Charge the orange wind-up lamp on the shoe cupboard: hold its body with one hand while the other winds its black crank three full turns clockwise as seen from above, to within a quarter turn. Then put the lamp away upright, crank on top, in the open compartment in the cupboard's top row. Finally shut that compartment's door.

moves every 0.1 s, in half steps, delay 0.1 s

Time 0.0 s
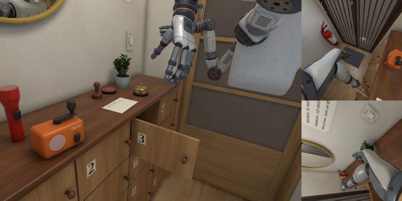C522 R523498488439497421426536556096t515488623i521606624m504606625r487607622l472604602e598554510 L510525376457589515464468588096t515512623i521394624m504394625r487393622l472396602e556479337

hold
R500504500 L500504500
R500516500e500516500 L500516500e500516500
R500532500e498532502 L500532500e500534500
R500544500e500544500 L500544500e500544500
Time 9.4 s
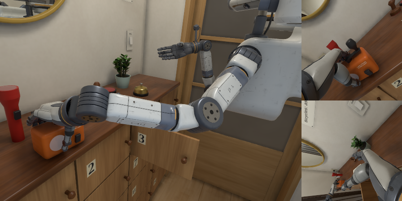C522 R523524488439497421426536556096t515488623i521606624m504606625r487607622l472604602e598580510 L441573356465593514575537445085t515499624i521392623m504405625r488405622l472403606e536550353

Lt500494500m500505500r500505500l501510503
Lt500498500m500505500r500501500l501515503
Lt500491501i500505502m500501500r500499500l500501501
Lt500483500i500506502m500501500l500496499
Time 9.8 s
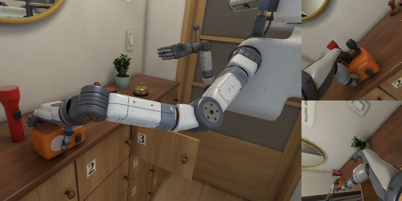C522 R523524488439497421426536556096t515488623i521606624m504606625r487607622l472604602e598580510 L441573356465593514575537445080t516497624i521395624m504409625r488407621l472406607e536550353

Lt499487500i500503501m500499500r500499500
Lm500501500
Lt499489500i500505502m500503500r500501500l500501501
Lt499488500i500507502
Lt500486500m500504500
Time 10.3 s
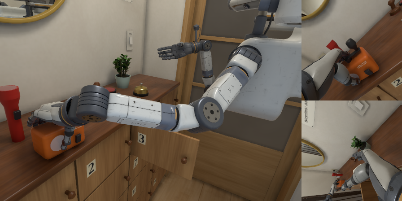C522 R523524488439497421426536556096t515488623i521606624m504606625r487607622l472604602e598580510 L441573356465593514575536445079t515496624i521394624m504409625r488407621l472404607e536550353

Lt500485500i500508503l501500500
Lt500483500l500501500
L500508500t500481499i500508502
Lt500481499m500504500l499499500
Lt500480499r500501500l500501501
Lt500479499i501507503m500505500r500502500
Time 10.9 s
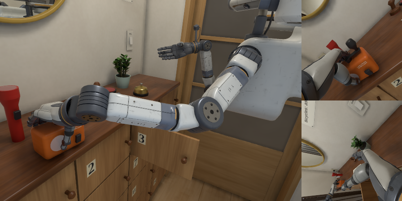C522 R523524488439497421426536556096t515488623i521606624m504606625r487607622l472604602e598580510 L441573356465593513575536445077t515494624i520396625m504408625r488406621l472403606e536550353

Lt500478499i501508503m500506500l500501500
Lt500477498i500510503l500502501
Lt500475498i500512504
L500504500t501474497m500506499
L502490506t501473497i500512503
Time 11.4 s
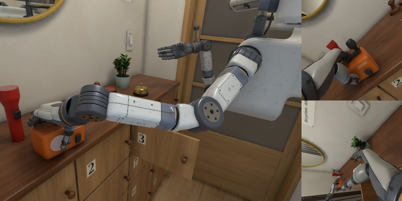C522 R523524488439497421426536556096t515488623i521606624m504606625r487607622l472604602e598580510 L441573356466593513575536445077t515494625i521396625m504409625r488407621l472404607e536550353

L506472510500502500500t501472497i500512503m500507499
L505458512t501471497
L506460510t501469495i500514503m500514499r500506501l500502501
L504472506t501469494i500515502m501516498r500507501
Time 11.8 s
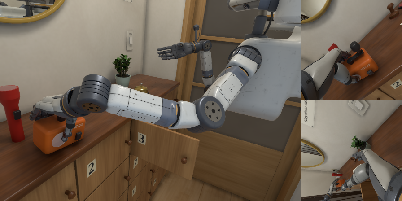C522 R523524488439497421426536556096t515488623i521606624m504606625r487607622l472604602e597580510 L443567358466593513575535444069t516489625i521401626m503409625r487408622l472406607e537549351

L502486502t501468493m501516498r500506500l500503501
Lt501466492i499512501
Lt501464492i499509501m501515498r500505500
Lt501463491i499509501r500506500l500504501
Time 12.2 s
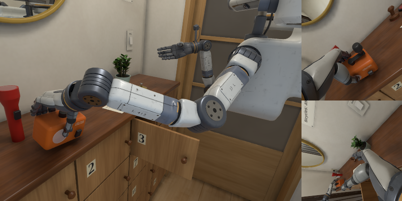C522 R523524488439497421426536556096t515488623i521606624m504606625r487607622l472604602e597580510 L443566359466593513575535444066t516490625i521406627m504411625r487411622l472408608e537548351

hold
Lt500461490i500510501m501516498l500502501
L500494500
hold
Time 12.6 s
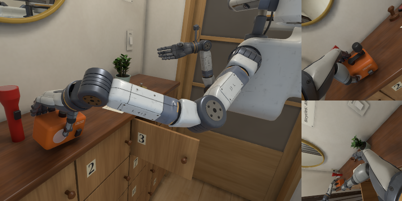C522 R523524488439497421426536556096t515488623i521606624m504606625r487607622l472604602e598580510 L443565359466593513575536444066t517489625i521407626m504411625r487411622l472408608e537548351

L502496500
hold
hold
R491506488504498502500t500504501i500498501m500499500r500496500l500497501 L509496518500498496500t498460489r501506500
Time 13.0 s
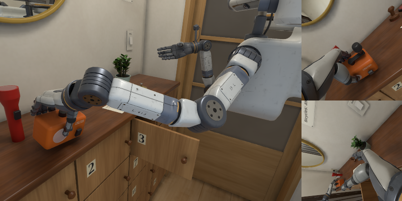C522 R523524488439497421426536556096t515488623i521606624m504606625r487607622l472604602e598580510 L443565359466593513575536444066t517489625i521407626m504411625r487411622l472409609e537548351

R479514473508494502500t500516504i500492503m500495501 L518494539500494494500
R466522458514490505500t500507502i500496501m500496500e498500496 L528492557500492490500
R454528446518486507500t500498499i500499500l501498501e498496504 L533490571501492486500
R447534436520484507500t500493498i500504499 L538490584501492484500
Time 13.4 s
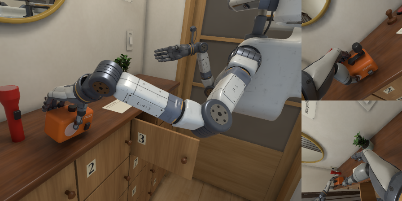C522 R515530477446504416419527553090t515495625i521597627m504602625r488603622l472600604e597580509 L449565373474596511581528448066t516489625i521407627m503411625r488411622l472408608e541551349

R441538429522484507500e478492499 L540492590499490484500
R439538425524484507500e472486503 L540492590499490484500
R437540423526484507500e464480508 L540490592501492484500
R435540421526482509500e456474508 L540490592501492484500
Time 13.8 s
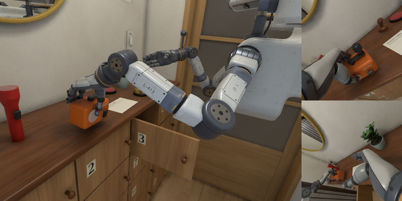C522 R502539460457517412412513546096t515492624i521602625m504602625r488603622l473599604e591577510 L459564392485599507587517454066t516489625i521407627m503411625r488411622l472408608e541550349

R435538421524484509500e451464514 L537496580501492486500
R435540421522484507500e445456512 L526514555502494490500
R437544427518486505500e448466490 L511532526502496494500t498461490i499509501m502516498l500501500
R435550431514490505500e454482464 L504534510
